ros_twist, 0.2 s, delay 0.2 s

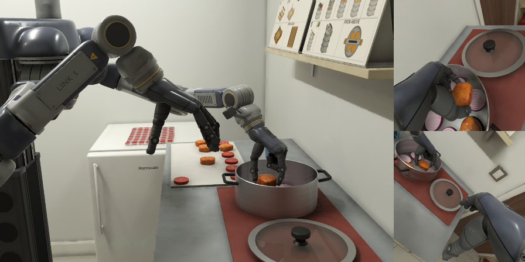R 358 -334 271, 0 0 -100, 99 17 0, 96, tips 15 -12 123, 21 106 124, 4 106 125, -13 107 122, -28 104 102. L 583 -87 99, -10 -15 -98, -82 57 0, 32, tips 15 -13 124, 15 -77 126, 6 -44 66, -10 -42 59, -22 -41 53. Base. Camera 358 -1072 490, 4 97 -25, 100 -5 -2

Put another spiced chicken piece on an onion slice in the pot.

right_twist: {linear: {x: 0.000, y: 0.000, z: 0.000}, angular: {x: 0.00, y: 0.00, z: 0.00}}
right_gripper: {position: 0.096}
right_thumb: {thumb_x: 0.000, thumb_y: 0.000, thumb_z: 0.000}
right_index: {index_x: 0.000, index_y: 0.000, index_z: 0.000}
right_middle: {middle_x: 0.000, middle_y: 0.000, middle_z: 0.000}
right_ring: {ring_x: 0.000, ring_y: 0.000, ring_z: 0.000}
right_little: {little_x: 0.000, little_y: 0.000, little_z: 0.000}
left_twist: {linear: {x: -0.003, y: -0.011, z: -0.080}, angular: {x: 0.00, y: 0.00, z: 0.00}}
left_gripper: {position: 0.018}
left_thumb: {thumb_x: 0.009, thumb_y: -0.003, thumb_z: 0.004}
left_index: {index_x: 0.000, index_y: 0.000, index_z: 0.000}
left_middle: {middle_x: 0.000, middle_y: 0.000, middle_z: 0.000}
left_ring: {ring_x: 0.000, ring_y: 0.000, ring_z: 0.000}
left_little: {little_x: 0.000, little_y: 0.000, little_z: 0.000}
cmd_vel: {linear: {x: 0.000, y: 0.000}, angular: {z: 0.00}}
